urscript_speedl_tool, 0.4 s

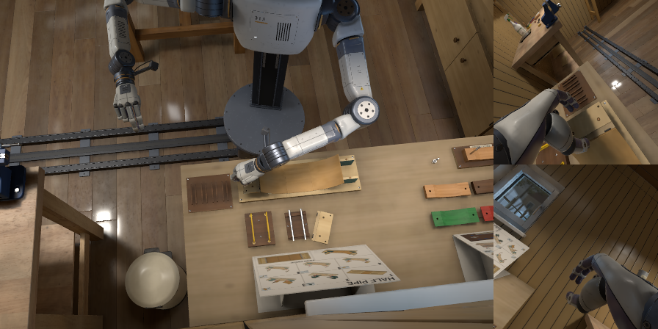R -330 1197 575, 19 62 -76, 15 -79 -60, 22, tips 15 28 124, 24 65 125, 6 65 125, -10 40 66, -22 39 59. L 23 1420 488, 12 99 2, 98 -12 14, 62, tips 15 -8 125, 24 -85 126, 6 -86 125, -10 -40 66, -21 -39 59. Base. Camera 1528, 1 94 35, 100 -1 0

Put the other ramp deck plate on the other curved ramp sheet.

speedl(in_tool([0.000, 0.000, 0.000, 0.00, 0.00, 0.00]), a=5) # right
rq_move(196) # right
set_thumb([0.000, 0.000, 0.000]) # right
set_index([0.000, 0.000, 0.000]) # right
set_middle([0.000, 0.000, 0.000]) # right
set_ring([0.000, 0.000, 0.000]) # right
set_little([0.000, 0.000, 0.000]) # right
speedl(in_tool([-0.046, 0.054, -0.024, 0.04, 0.10, -0.81]), a=5) # left
rq_move(68) # left
set_thumb([0.000, 0.000, 0.000]) # left
set_index([0.000, 0.000, 0.000]) # left
set_middle([0.000, 0.000, 0.000]) # left
set_ring([0.000, 0.000, 0.000]) # left
set_little([0.000, 0.000, 0.000]) # left
set_base([0.000, 0.000, 0.000])
